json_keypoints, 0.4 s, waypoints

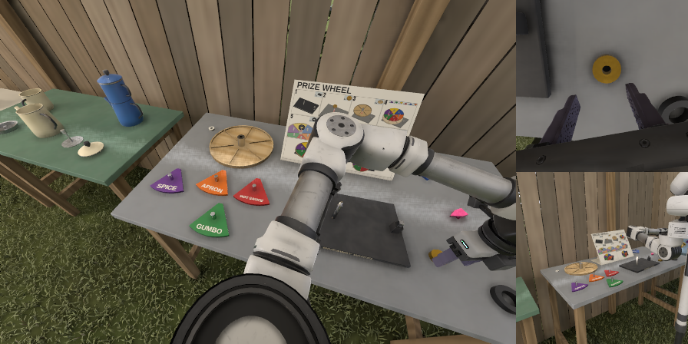R 372 -499 52, 0 0 -100, -4 -100 0, 60. Base. Camera 249 -7 549, 68 -6 -73, -9 -100 0
{"arm": {"points": [372.0, -499.3, 171.7, 373.6, -459.1, 51.8, 370.4, -539.4, 51.7]}, "base": [0.0, 0.0, 0.000]}

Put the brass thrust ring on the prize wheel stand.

{"arm": {"points": [394.5, -513.1, 137.6, 395.8, -489.2, 17.6, 393.1, -536.5, 17.5]}, "base": [-0.2, -0.1, 0.000]}
